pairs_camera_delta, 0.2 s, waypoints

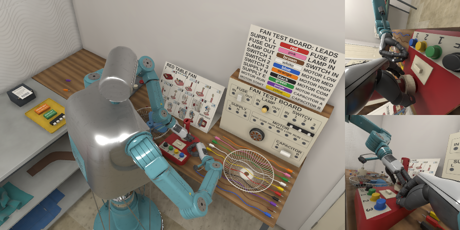R 93 191 1541, -60 12 79, 12 -96 24, 0, tips 15 41 124, 22 50 125, 4 49 124. L 74 118 1594, 35 27 90, -76 -48 44, 63, tips 15 -8 124, 21 -86 126, 4 -86 126. Base. Camera 1281, 2 -70 -71

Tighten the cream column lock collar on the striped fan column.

R: position x=+0 y=+2 z=+2 rotation rx=-0.3 ry=+0.0 rz=+0.0 thumb thumb_x=+1 thumb_y=+2 thumb_z=-1 index index_x=-1 index_y=-2 index_z=-1 middle middle_x=+0 middle_y=+0 middle_z=+0 | L: position x=+3 y=+0 z=+0 rotation rx=+0.9 ry=-12.6 rz=-13.6 grip=+1 thumb thumb_x=+0 thumb_y=+0 thumb_z=+0 index index_x=+0 index_y=+0 index_z=+0 middle middle_x=+0 middle_y=+0 middle_z=+0 | base forward=+0 left=+0 turn_left=+0.0
